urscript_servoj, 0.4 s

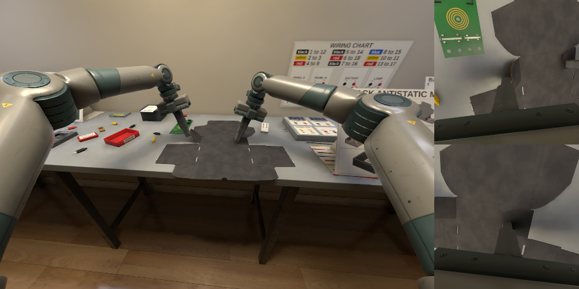R joints 105 23 -96 66 115 -82 45, 740 -95 24, 2 30 -95, -4 -95 -30, 0. L joints 113 23 -112 60 -50 81 -150, 749 141 46, -1 -30 -95, -4 -95 30, 0. Torso joints 467. Base. Head 0 32. Camera 144 2 364, 85 0 -53, 0 -100 0
servoj([1.8342, 0.4041, -1.6838, 1.1499, 2.0105, -1.4371, 0.7793]) # right
rq_move(255) # right
servoj([1.9721, 0.3940, -1.9526, 1.0417, -0.8805, 1.4200, -2.6239]) # left
rq_move(255) # left
set_torso([0.467])
set_base([0.000, 0.000, 0.0000])
set_head([0.0005, 0.5573])

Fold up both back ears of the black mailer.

servoj([1.8289, 0.4038, -1.6829, 1.1497, 2.0129, -1.4331, 0.7778]) # right
servoj([1.9653, 0.2610, -1.9461, 1.0082, -0.8527, 1.3796, -2.5387]) # left
set_base([0.000, 0.000, -0.0008])
